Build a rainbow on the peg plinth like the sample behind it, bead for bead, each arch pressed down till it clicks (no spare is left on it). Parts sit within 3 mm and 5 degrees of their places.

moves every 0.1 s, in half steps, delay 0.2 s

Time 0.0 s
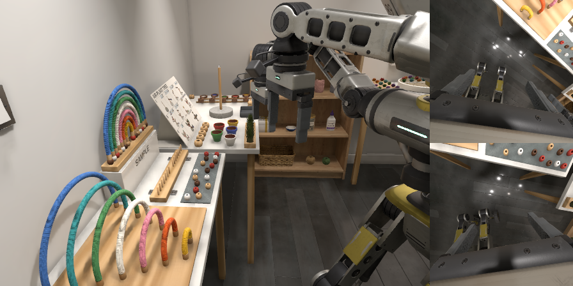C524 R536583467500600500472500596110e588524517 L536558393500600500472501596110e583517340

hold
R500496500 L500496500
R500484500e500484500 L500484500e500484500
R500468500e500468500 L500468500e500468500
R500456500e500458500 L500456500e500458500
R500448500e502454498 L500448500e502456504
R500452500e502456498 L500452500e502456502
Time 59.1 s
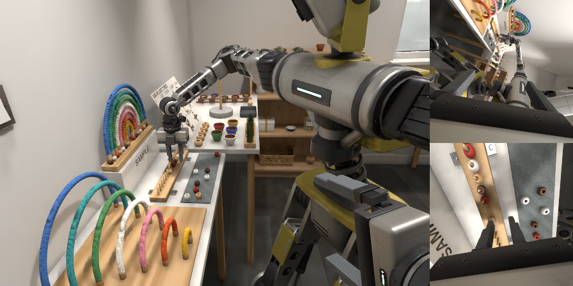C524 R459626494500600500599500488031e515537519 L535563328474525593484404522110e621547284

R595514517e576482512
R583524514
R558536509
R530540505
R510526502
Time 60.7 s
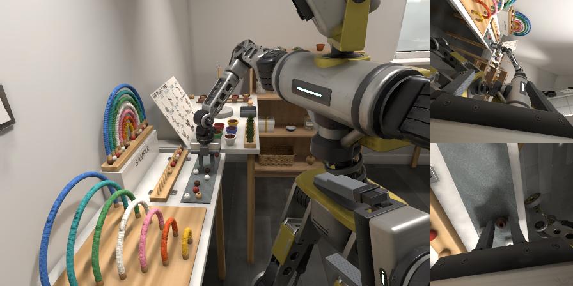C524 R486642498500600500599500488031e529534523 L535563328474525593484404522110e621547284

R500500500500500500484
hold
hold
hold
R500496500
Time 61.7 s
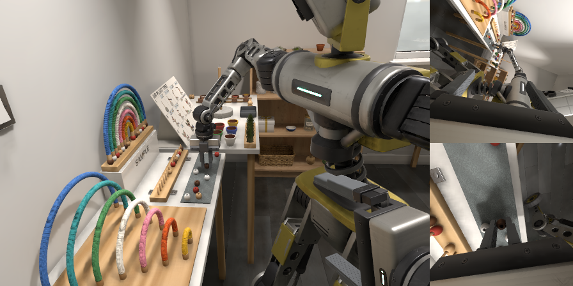C524 R485636498500600500599500488019e533534523 L535563328474525593484404522110e621547284

R425474476
R409490472
R403498469
R405500469
R409502470
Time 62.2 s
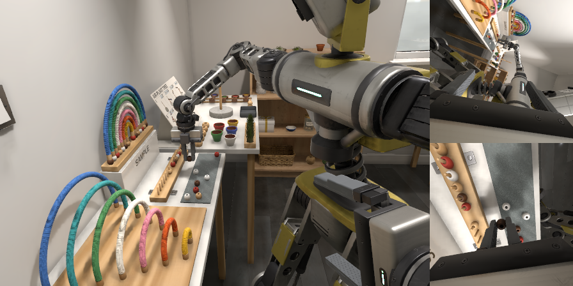C524 R467626493501600500599499488019e525535522 L535563328474525593484404522110e621547284

R429510477
R453518486
R478514495
R494504498
hold
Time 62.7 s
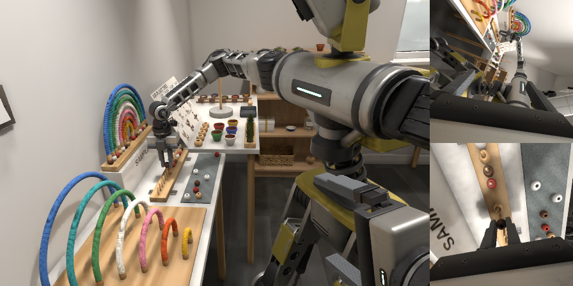C524 R448628486500600500599500488019e506540515 L535563328474525593484404522110e621547284

hold
R500504500
R500510500
R500520500
R500530500
R500540500
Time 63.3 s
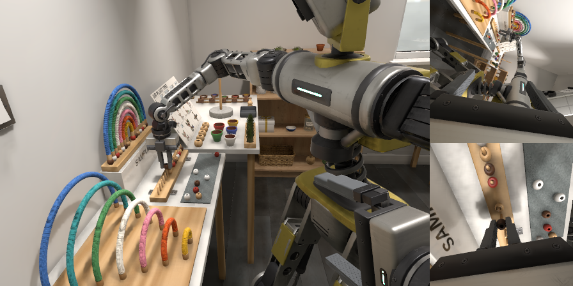C524 R448629486500600500599500488019e505540514 L535563328474525593484404522110e621547284

R500540500500500502511
R500526500
R500508502500500500500
hold
R500496500
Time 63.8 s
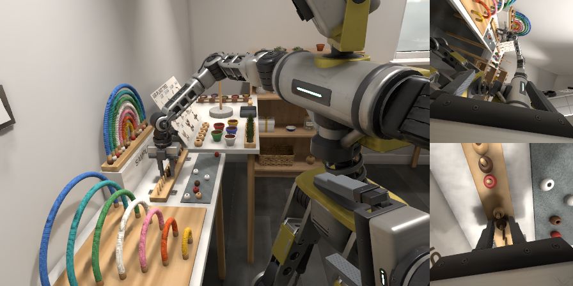C524 R448638486500600500599500488030e502542512 L535563328474525593484404522110e621547284

R500474498
R504450500
R520444509
R541454516
R567474525
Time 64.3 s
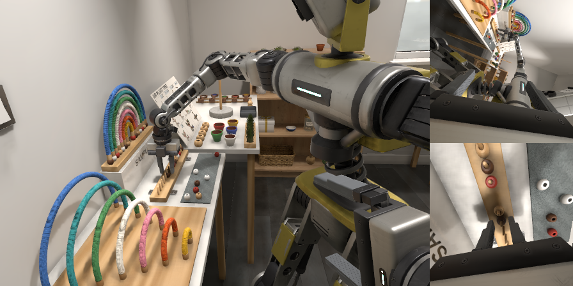C524 R448633486500600500599500488030e504541514 L535563328474525593484404522110e621547284

R587494532e583486530 Le498500500
R592512535
R581524530
R555536523
R527542511
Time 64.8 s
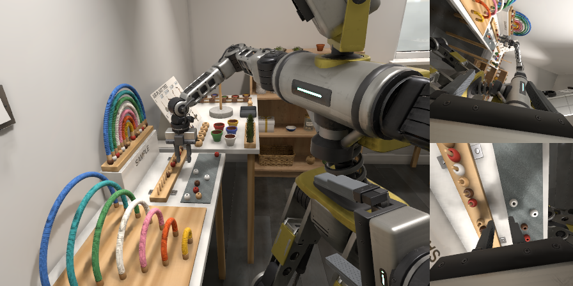C524 R467627493499600500599501488030e523536521 L535563328474525593484404522110e621547284

R510528502
hold
hold
hold
R498518500
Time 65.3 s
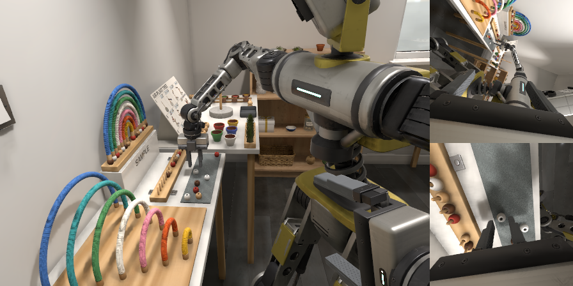C524 R475635496500600500599500488030e525535522 L535563328474525593484404522110e621547284

R498536500
R500540500
R500530500
R500516500
R500506500
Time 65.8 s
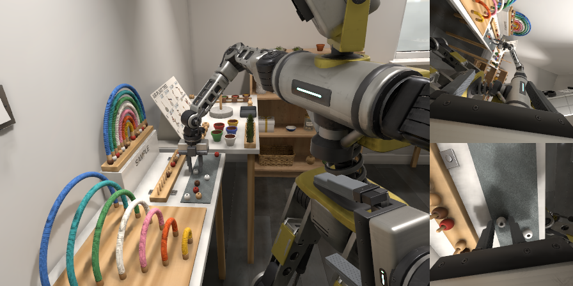C524 R475641496500600500599500488030e521536521 L535563328474525593484404522110e621547284

hold
R500500500500500500484
hold
hold
hold
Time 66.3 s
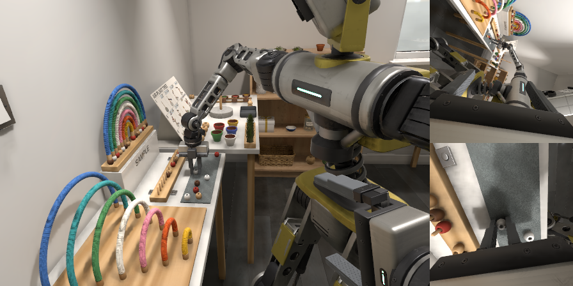C524 R474643496500600500599500488020e519537521 L535563328474525593484404522110e621547284

R500494500500500500494
R500472500
R498446498
R486430491e534496510
R469432482e516504503
R445452469
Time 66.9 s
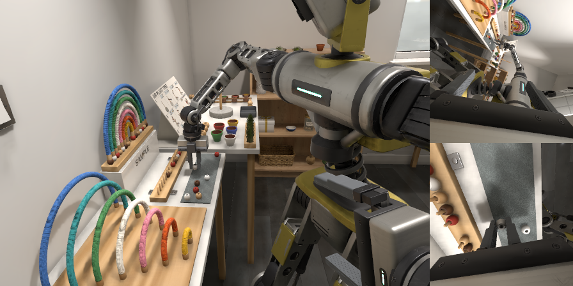C524 R474635496500600500599500488019e523535522 L535563328474525593484404522110e621547284

R428478458
R414492450
R412500448
R430510457
R451518472
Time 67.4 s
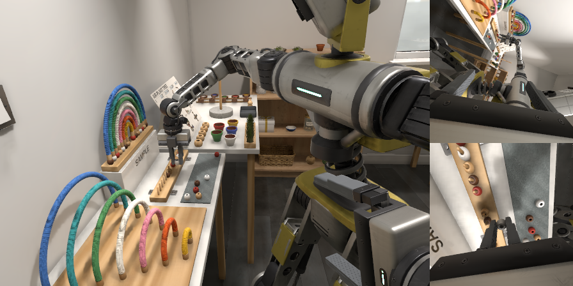C524 R456626486500600500599500488019e514538519 L535563328474525593484404522110e621547284

R475514487
R492504496
hold
hold
hold
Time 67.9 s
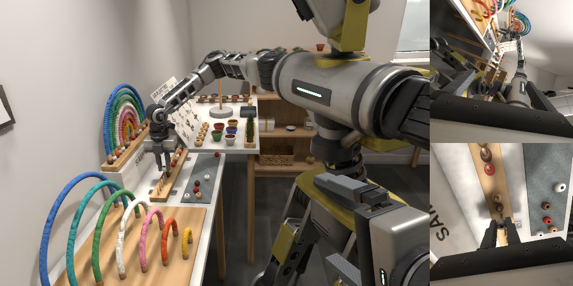C524 R447628480500600500599500488019e502540513 L535563328474525593484404522110e621547284

hold
R500504500
R500510500
R500522500
R500532502
R500540502
R500540500500500500511
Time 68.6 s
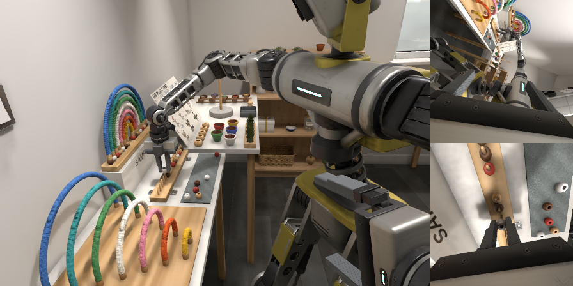C524 R447631480500600500599500488019e502541513 L535563328474525593484404522110e621547284

R500526500
R500504500
R502474500
R502448496
R515444487
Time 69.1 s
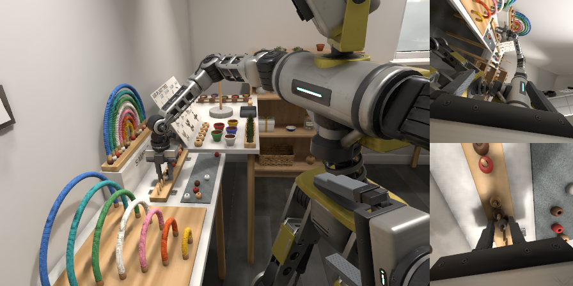C524 R447638481500600500599500488030e499543511 L535563328474525593484404522110e621547284

R533454474
R556474457
R573492441
R583500434
R585502434
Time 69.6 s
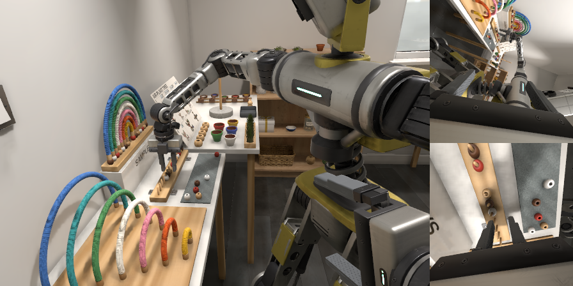C524 R454626475500600500599500488030e505540515 L535563328474525593484404522110e621547284

R581512438
R573524441
R550536460
R525542479e473508487
R508528492
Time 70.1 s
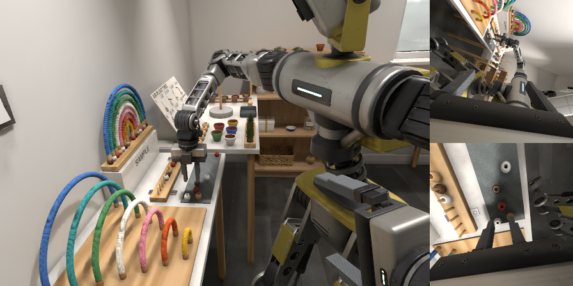C524 R476629458500600500599500488030e505541515 L535563328474525593484404522110e621547284

R500508498
hold
hold
R500518500
R500536500
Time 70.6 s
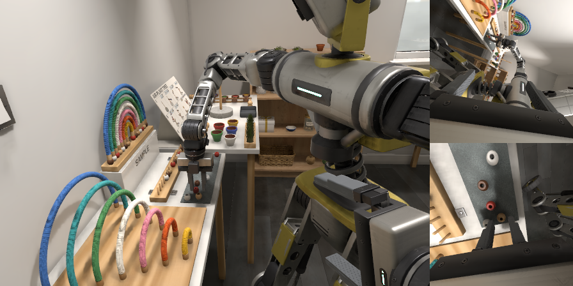C524 R480635455500600500599500488030e502542512 L535563328474525593484404522110e621547284

R500538500
R500530500
R500518500
R500506500
hold
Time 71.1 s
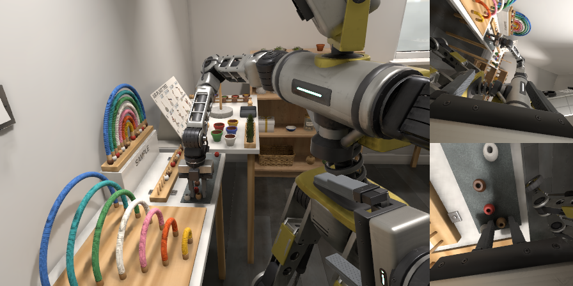C524 R479642455500600500599500488030e498544510 L535563328474525593484404522110e621547284

R500500502500500500484
R500500500
hold
hold
R500496500500500500493
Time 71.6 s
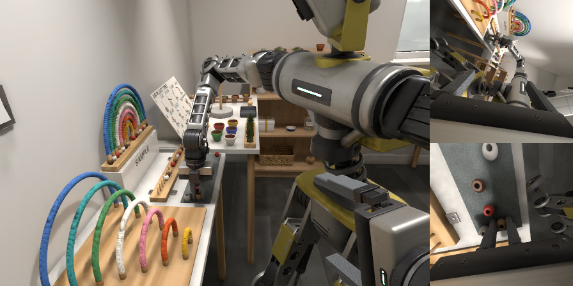C524 R479643455500600500599500488021e498545510 L535563328474525593484404522110e621547284

R500476500500500500504
R498452502
R488434505
R475430513
R455448526
R436470539
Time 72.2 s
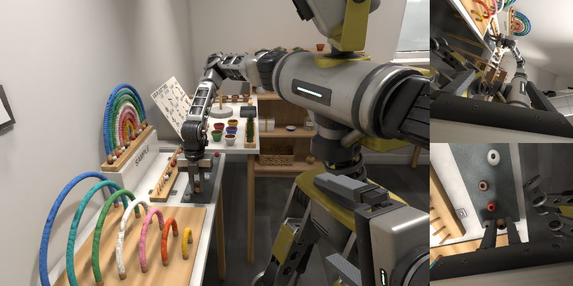C524 R478634456500600500599500488021e502542513 L535563328474525593484404522110e621547284

R422488546
R417498550
R415502550
R420504546500500502500
R438510535
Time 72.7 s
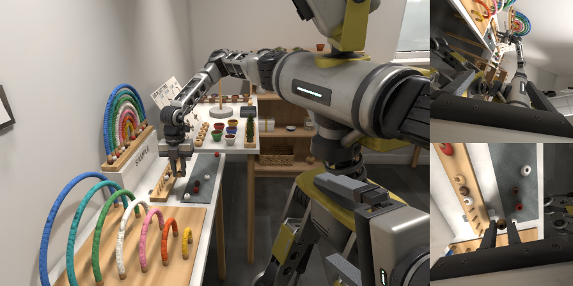C524 R461626466501600500599499488021e505540514 L535563328474525593484404522110e621547284

R459516524
R479512513
hold
hold
hold
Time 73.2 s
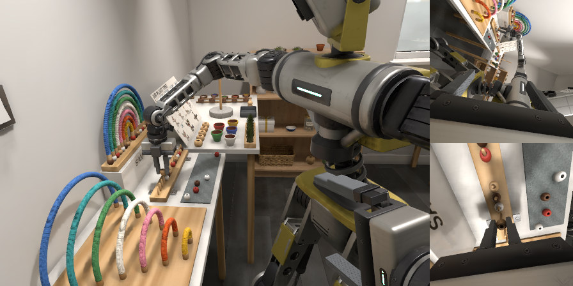C524 R447628474500600500599500488021e500541511 L535563328474525593484404522110e621547284

R500504500
R500510500
R500520500
R500530500
R500540500e481504487
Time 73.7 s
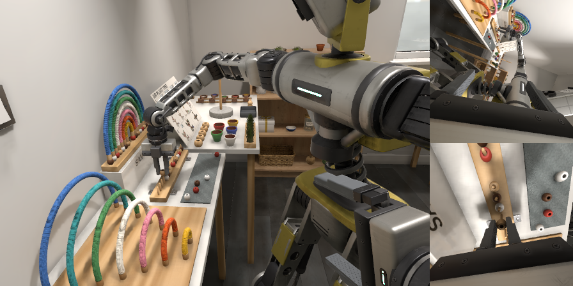C524 R447629475500600500599500488021e499541511 L535563328474525593484404522110e621547284

R500542500500500500510
R498524500
hold
R500500500
R500496500
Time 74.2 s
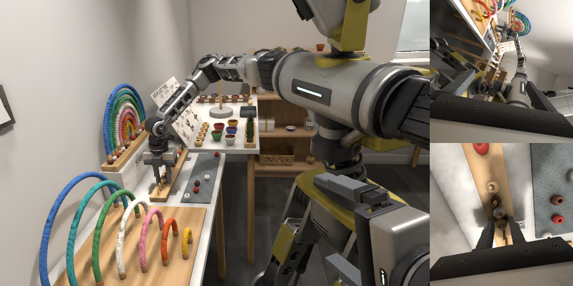C524 R447638475500600500599500488031e496543508 L535563328474525593484404522110e621547284

R500478500
R502458498
R512448497
R526450491
R549468482
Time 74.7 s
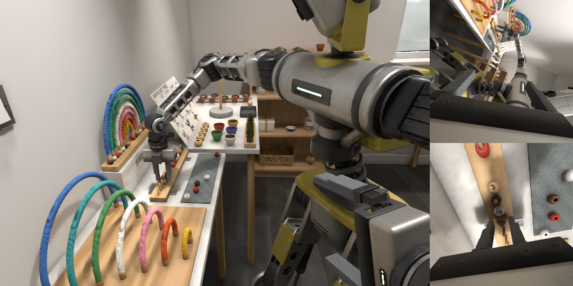C524 R447634474500600500599500488031e498541510 L535563328474525593484404522110e621547284

R571488475
R583500472
R588504470
R579514474
R567526477
